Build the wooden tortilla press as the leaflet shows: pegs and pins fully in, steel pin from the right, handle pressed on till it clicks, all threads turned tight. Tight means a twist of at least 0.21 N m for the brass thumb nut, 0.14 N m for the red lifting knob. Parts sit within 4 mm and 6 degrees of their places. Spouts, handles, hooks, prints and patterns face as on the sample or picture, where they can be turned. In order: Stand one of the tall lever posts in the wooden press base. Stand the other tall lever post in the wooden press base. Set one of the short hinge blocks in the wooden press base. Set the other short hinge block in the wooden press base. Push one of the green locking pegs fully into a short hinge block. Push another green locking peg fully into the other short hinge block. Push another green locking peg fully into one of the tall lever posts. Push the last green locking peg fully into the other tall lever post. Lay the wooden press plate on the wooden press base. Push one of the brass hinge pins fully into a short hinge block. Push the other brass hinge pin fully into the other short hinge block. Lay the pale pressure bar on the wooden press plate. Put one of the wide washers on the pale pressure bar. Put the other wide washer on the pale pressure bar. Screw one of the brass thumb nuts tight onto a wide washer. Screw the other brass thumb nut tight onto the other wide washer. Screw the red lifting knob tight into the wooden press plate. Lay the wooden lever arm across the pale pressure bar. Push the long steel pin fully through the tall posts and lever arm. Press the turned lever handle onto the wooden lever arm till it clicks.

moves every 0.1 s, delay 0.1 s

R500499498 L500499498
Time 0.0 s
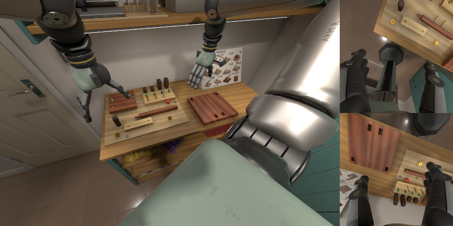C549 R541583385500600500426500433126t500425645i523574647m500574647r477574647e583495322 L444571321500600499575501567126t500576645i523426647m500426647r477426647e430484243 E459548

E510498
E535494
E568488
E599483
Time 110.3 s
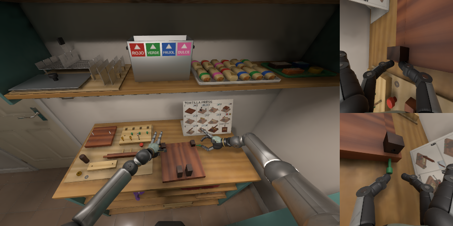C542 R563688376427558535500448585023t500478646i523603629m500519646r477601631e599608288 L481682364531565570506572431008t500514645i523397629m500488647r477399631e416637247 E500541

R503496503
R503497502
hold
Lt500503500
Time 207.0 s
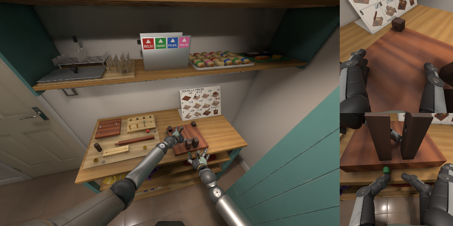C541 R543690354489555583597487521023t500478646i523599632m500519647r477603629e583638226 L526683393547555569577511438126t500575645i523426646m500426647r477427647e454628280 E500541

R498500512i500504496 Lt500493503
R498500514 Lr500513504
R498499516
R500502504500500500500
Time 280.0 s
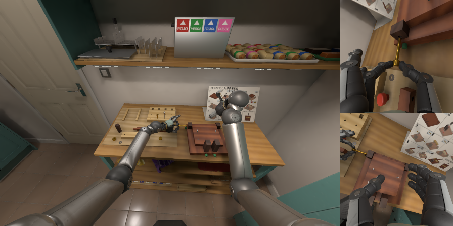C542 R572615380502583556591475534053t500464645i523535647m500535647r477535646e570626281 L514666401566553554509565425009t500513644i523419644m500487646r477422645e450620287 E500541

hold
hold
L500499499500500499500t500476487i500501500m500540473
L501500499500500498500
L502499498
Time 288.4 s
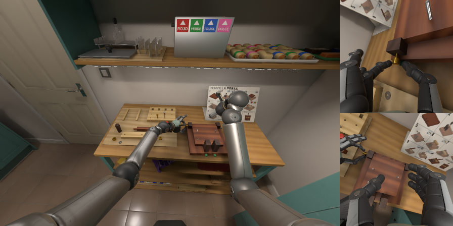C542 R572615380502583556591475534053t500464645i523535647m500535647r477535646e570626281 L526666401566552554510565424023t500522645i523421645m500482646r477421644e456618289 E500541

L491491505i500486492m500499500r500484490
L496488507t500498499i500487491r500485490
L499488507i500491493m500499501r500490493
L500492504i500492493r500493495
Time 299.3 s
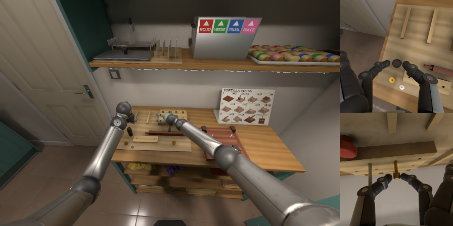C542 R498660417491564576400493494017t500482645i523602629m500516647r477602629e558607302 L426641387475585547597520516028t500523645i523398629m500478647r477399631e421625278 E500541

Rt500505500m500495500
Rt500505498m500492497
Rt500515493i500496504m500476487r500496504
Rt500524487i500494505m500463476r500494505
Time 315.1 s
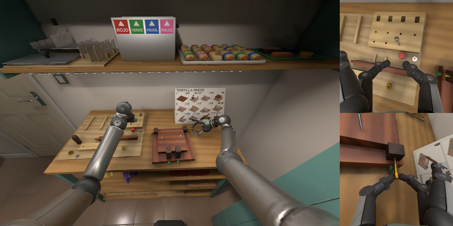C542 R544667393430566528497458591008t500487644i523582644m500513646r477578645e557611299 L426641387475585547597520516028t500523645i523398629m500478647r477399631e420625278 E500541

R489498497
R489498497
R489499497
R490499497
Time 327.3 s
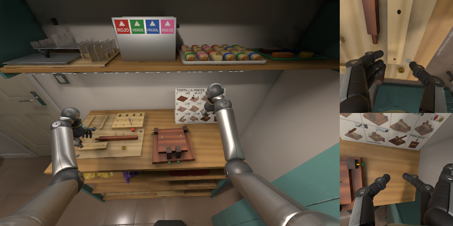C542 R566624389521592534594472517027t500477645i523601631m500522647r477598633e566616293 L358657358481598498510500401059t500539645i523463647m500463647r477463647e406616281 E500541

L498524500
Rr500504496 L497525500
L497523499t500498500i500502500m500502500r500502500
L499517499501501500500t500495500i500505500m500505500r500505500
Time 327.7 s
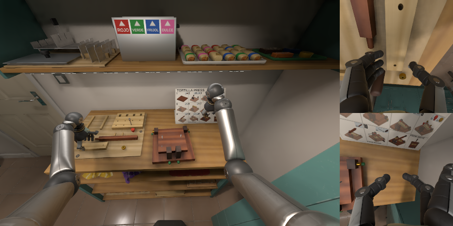C542 R566624389521592534594472517027t500477645i523601631m500522647r477598633e566616293 L356667358481598498509500400059t500539645i523463647m500463647r477463647e403616279 E500541

L500511499t500491500m500509500r500509500
Rr500504496 L501505499t500495500i500505500m500505500r500505500
L501502499t500495500i500505500m500505500r500505500
Rr500506494 Lt500500499i500505500m500499500r500501500
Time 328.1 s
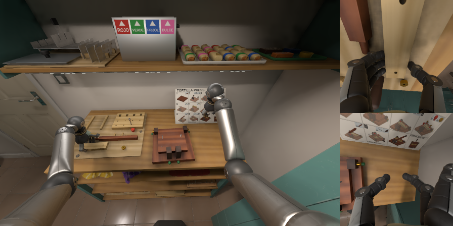C542 R566624389521592534594472517027t500477645i523601631m500522647r477598633e566616293 L356673358481598499509500400048t500534645i523467647m500468647r477469647e402616278 E500541

Lt500493498i500503499m500503499r500504499
R501499499 Lt500478494i500510498m500511498r500511498
Rr500504496 Lt500465486i500517495m500518495r500518495
Lt500462484i500520495m500520495r500520494
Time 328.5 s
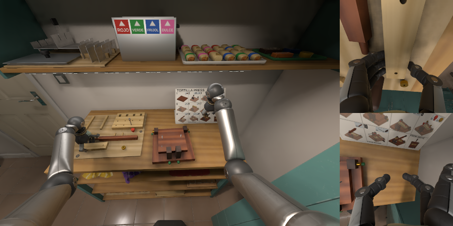C542 R566624389521592534594472517027t500477645i523601631m500522647r477599632e566616293 L356673358481598499509501400045t500532644i523469646m500470646r477470647e402616278 E500541

Li500521494m500521494r500521494
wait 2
Rr500504496 L501494499
L501488499
L502479499
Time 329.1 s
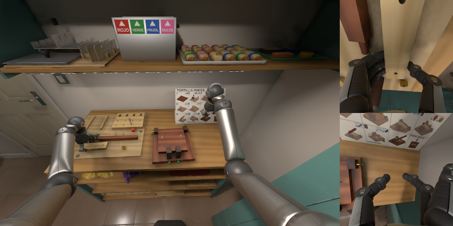C542 R566624389521592534594472517027t500477645i523601631m500522647r477598633e566616293 L356673358481598499509501400044t500531644i523470646m500470646r477470646e402616278 E500541

L504471500
Rr500504496 L509459504502505497500
L516451509503509494500
L524447512503511492500e522484531
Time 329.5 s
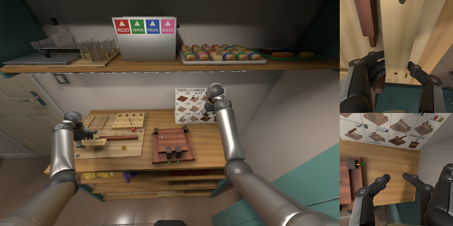C542 R566624389521592534594472517027t500477645i523601631m500522647r477598633e567616293 L357661359482598501506502400044t500531644i523470646m500470646r477470646e405616281 E500541

L532450514501511491500
Rr500504496 L542461515501510492500
L552475516501508493500e529499512
Rr500506494 L558487515503505496500e529510501
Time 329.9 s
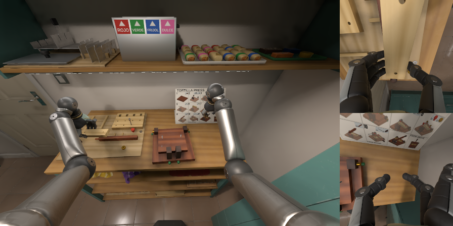C542 R566624389521592534594472517027t500477645i523601631m500522647r477598633e567616293 L370642365495600506491506401044t500531644i523470646m500470646r477470646e417611293 E500541

L562492515505502499500e531512498
L563494514506499501500
Rr500504496 L564495513507496503500
L563496511507493505500
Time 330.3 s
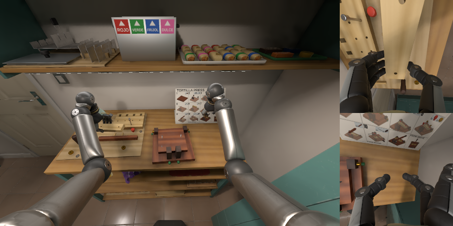C542 R566624389521592534594472517027t500477645i523601630m500522647r477599632e566616293 L396638373497599512487512402044t500531644i523470646m500470646r477470646e431616292 E500541

L563497510506491506500
L564498509504491505500
L563499508501491504500
Rr500504496 L563499507497492502500
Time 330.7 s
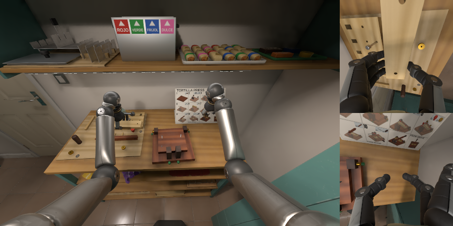C542 R566624389521592534594472517027t500477645i523601630m500522647r477598633e566616293 L423637378487597520497520402044t500531644i523470646m500470646r477470646e437620288 E500541

L562499507494492501500
L563499507492492500500
L562499505490491499500
Rr500504496 L561500504490490500500
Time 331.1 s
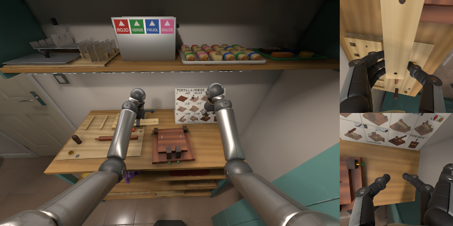C542 R566624389521592534594472517027t500477645i523601630m500522647r477598633e566616293 L450637382482598510509512401044t500531644i523470646m500470646r477470646e445614294 E500541

L557500503492490501500
L544499503496493501500
L528498502
Rr500504496 L512498501
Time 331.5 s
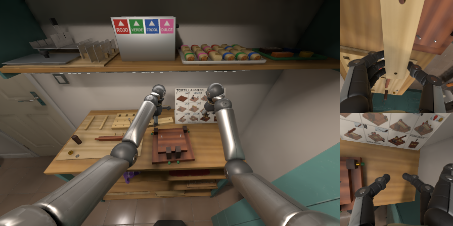C542 R566624389521592534594472517027t500477645i523601630m500522647r477598633e566616293 L474638384480598495523500403044t500531644i523470646m500470646r477470646e456601303 E500541

L502498499
hold
hold
Rr500504496
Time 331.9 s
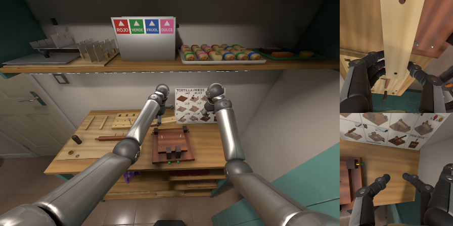C542 R566624389521592534594472517027t500477645i523601630m500522647r477598633e566616293 L477637384481598496523500403044t500531644i523470646m500470646r477470646e458599304 E500541

hold
hold
L498498498
Rr500504496
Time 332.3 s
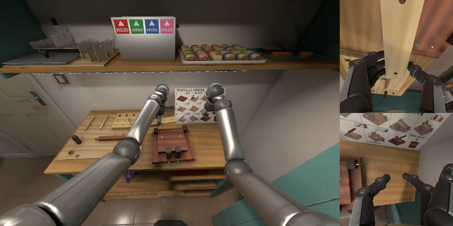C542 R566624389521592534594472517027t500477645i523601630m500522647r477597634e566616293 L477637384481598496523500403044t500531644i523470646m500470646r477470646e458599303 E500541

hold
L499499498
hold
Rr500504497 B496502495
B485508482
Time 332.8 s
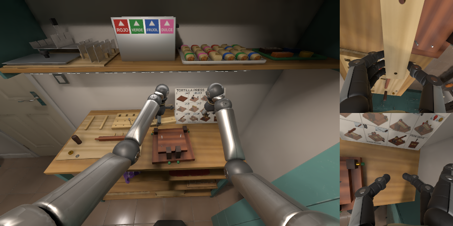C542 R566624389521592534594472517027t500477645i523601630m500522647r477597634e566616293 L477637384481598496523500403044t500531644i523470646m500470646r477470646e458600303 E500541

B472515466
Rr500504496 B463519456
B464518457
Rr500504497 B475513471
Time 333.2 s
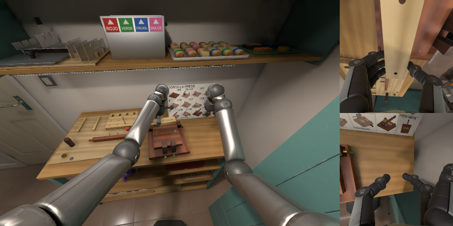C542 R566623388521592534594472517027t500477645i523601630m500522647r477600632e565617295 L477637383481598496523500403044t500531644i523470646m500470646r477470646e457600303 E500541

Rr500503498 B491505488
Rr500503497
hold
Rr500502498
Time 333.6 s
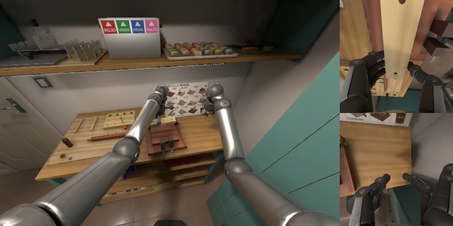C542 R566624390521592534594472518027t500477645i523601630m500522647r477601631e566616294 L477638385481598496523500403044t500531644i523470646m500470646r477470646e458599304 E500541

hold
hold
hold
hold
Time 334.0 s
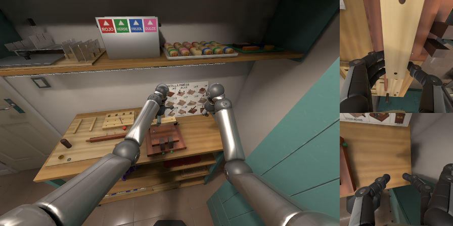C542 R566623389521592534594472517027t500477645i523601630m500522647r477601631e566617294 L477637384481598496523501403044t500531644i523470646m500470646r477470646e458600304 E500541

hold
hold
L500508498
L500517497
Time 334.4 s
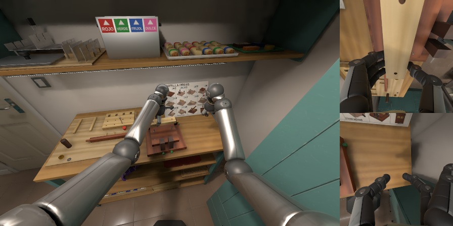C542 R566624389521592533594472517027t500477645i523601630m500522647r477601631e566616292 L477638384481598496523500403044t500531644i523470646m500470646r477470646e458599303 E500541

L500523498
L500521500500500499500
L499513500
Lt500464486m500522494r500522494
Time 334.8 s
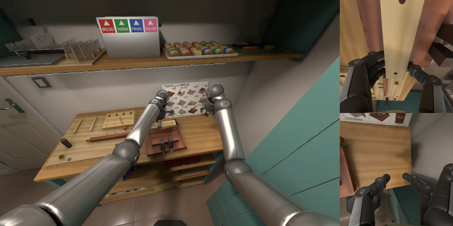C542 R566624389521592534594472517027t500477645i523601630m500522647r477601631e566616293 L477647385481598495523500403044t500531644i523470646m500470646r477470646e457601303 E500541

L499499498
hold
hold
hold
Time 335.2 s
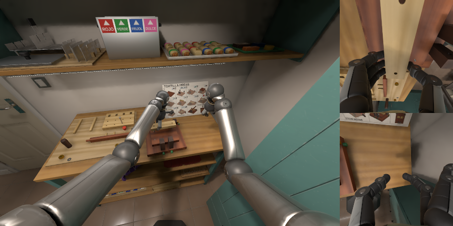C542 R566624389521592534594472517027t500477645i523601630m500522647r477601631e566616293 L477648385481598496523500403044t500531644i523470646m500470646r477470646e457601302 E500541

L499501499501501499500
L498503499
L498505499501501499500
L498504499
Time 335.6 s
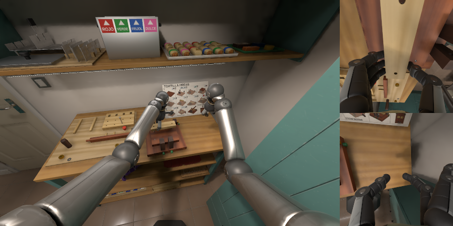C542 R566624389521592534594472517027t500477645i523601630m500522647r477601631e566616293 L477649385482598497522501402044t500531644i523470646m500470646r477470646e457602302 E500541

L499502498501501500500
L499500498
hold
hold
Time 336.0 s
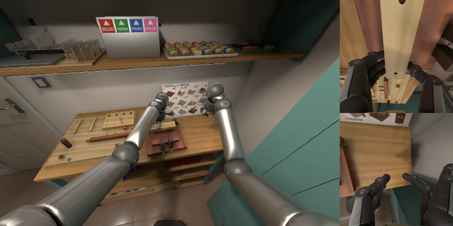C542 R566624389521592534594472517027t500477645i523601630m500522647r477601631e566616293 L477650385482598498521502402044t500531644i523470646m500470646r477470646e457603301 E500541

hold
L499500498500500499500
L499503498
L499504498
L499504498
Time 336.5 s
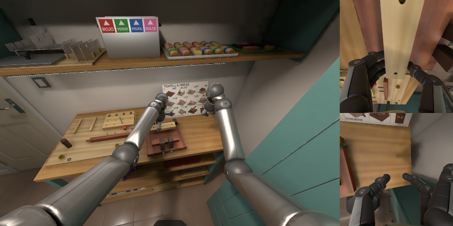C542 R566624389521592534594472517027t500477645i523601630m500522647r477601631e566616293 L477652385483598497521501402044t500531644i523470646m500470646r477470646e456603301 E500541

L500504498
L500504498
L499504498
L499504498
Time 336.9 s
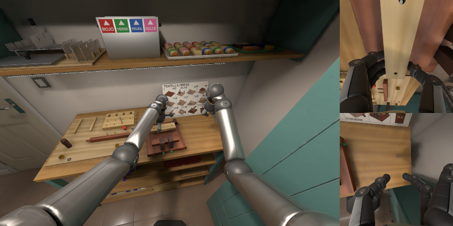C542 R566624389521592534594472517027t500477645i523601630m500522647r477601631e566616293 L477654385483598498521501402044t500531644i523470646m500470646r477470646e456604301 E500541

L499504499
L499504499
L499504498
L500504498
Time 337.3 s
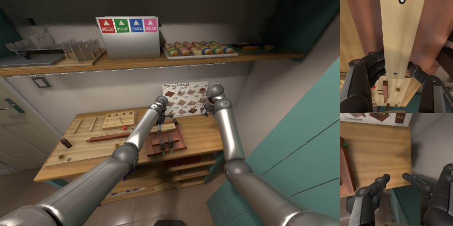C542 R566624389521592534594472517027t500477645i523601630m500522647r477601631e566616293 L477656385483598498521501402044t500531644i523470646m500470646r477470646e456604301 E500541

L500504498
L500504498
L499505498
L499504499
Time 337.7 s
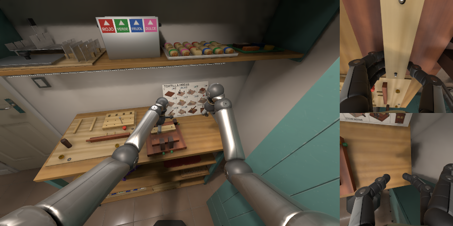C542 R566624389521592534594472517027t500477645i523601630m500522647r477601631e566616293 L477659385483598498521501402044t500531644i523470646m500470646r477470646e456604301 E500541

hold
L499499499
hold
L499499498
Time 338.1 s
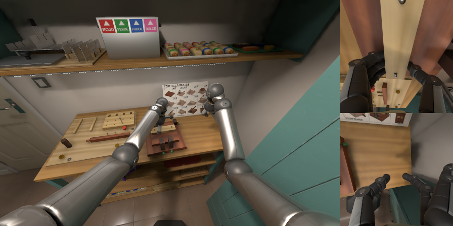C542 R566624389521592534594472517027t500477645i523601630m500522647r477601631e566616293 L477659385483598498521501402044t500531644i523470646m500470646r477470646e456604301 E500541

hold
hold
hold
Lt500468488i500519495m500520495r500520494
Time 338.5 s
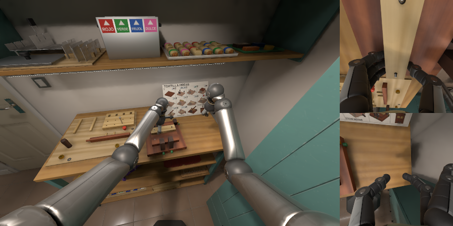C542 R566624389521592534594472517027t500477645i523601630m500522647r477601631e566616293 L477659385483598498521501402044t500531644i523470646m500470646r477470646e456604301 E500541

Lt500485496i500509498m500509498r500509498
Lt500501500i500500501m500500501r500500501
Li500499500m500499500r500499500
hold
L499500498t500499500i500499500m500499500r500499500
Lt500501500i500498500m500498500r500498500
Lt500505500i500494500m500494500r500494500
Lt500508500i500491500m500493500r500492500
Li500491500m500495500r500494500
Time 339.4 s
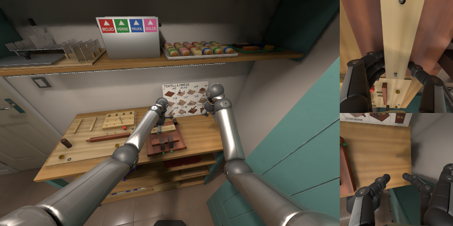C542 R566624389521592534594472517027t500477645i523601630m500522647r477601631e566616293 L477659385483598498521501402053t500536644i523465647m500465647r477465647e456605301 E500541

Lt500504501i500493500r500497500
Li500495500
hold
Li500498500
Li500499500
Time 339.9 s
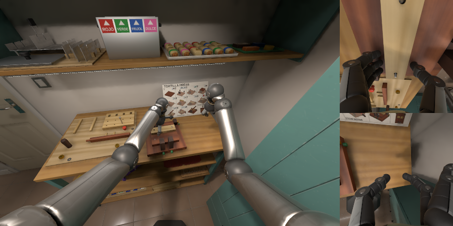C542 R566624389521592534594472517027t500477645i523601630m500522647r477601631e566616293 L477659385483599498521501402062t500541645i523457646m500462647r477461647e456605301 E500541

Li500501500
hold
L499495499i500502500
L499489498
L500480498i500503500
L500474498
L500475499
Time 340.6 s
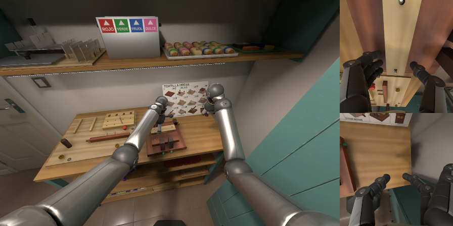C542 R566624389521592534594472517027t500477645i523601630m500522647r477601631e566616293 L477655384483598498521501402062t500541645i523459646m500462647r477461647e456604300 E500541

L499482499
L499490499499499500500
hold
L499499498500500500500
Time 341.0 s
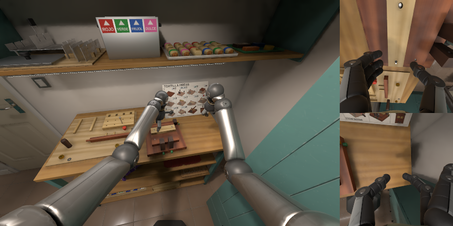C542 R566624389521592534594472517027t500477645i523601630m500522647r477601631e566616293 L477647385483599497521501402062t500541645i523460646m500462647r477461647e457603302 E500541

L499499498
hold
Lt500503501i500495501m500497501r500494501
Lt500512502i500477501m500487502r500477501
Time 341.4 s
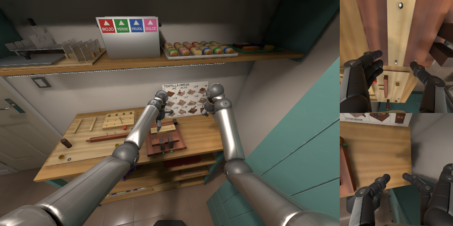C542 R566624389521592534594472517027t500477645i523601630m500522647r477601631e566616293 L477647385483598497521501402062t500541645i523460646m500461647r477461647e457603302 E500541

Lt500524502i500457495m500475502r500457495
Lt500528500i500451487m500470499r500451486
Li500467488m500477498r500461483
Lt500513498i500482490
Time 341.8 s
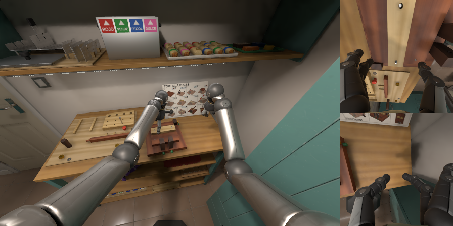C542 R566624389521592534594472517027t500477645i523601630m500522647r477601631e566616293 L477647385483598497521501402114t500565648i523414641m500434649r477414641e457603302 E500541

Lt500508498i500488491r500488491
Li500491493
Lt500502499m500501500
L497494499498505504500t500497499m500504499r500499499
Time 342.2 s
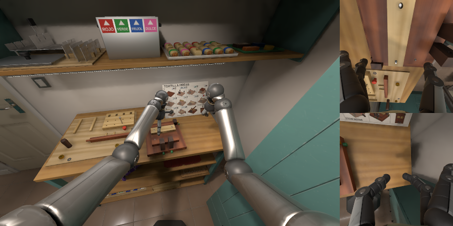C542 R566624389521592534594472517027t500477645i523601630m500522647r477601631e566616293 L477647385483598497521501402126t500575646i523398630m500426647r477398630e457603302 E500541

L493486499496512508500t500493499m500508499
L483479499495517504500t500491499m500509499
L471476498495517495500t500490500m500510500
L457481498497515487500t500491500m500510500
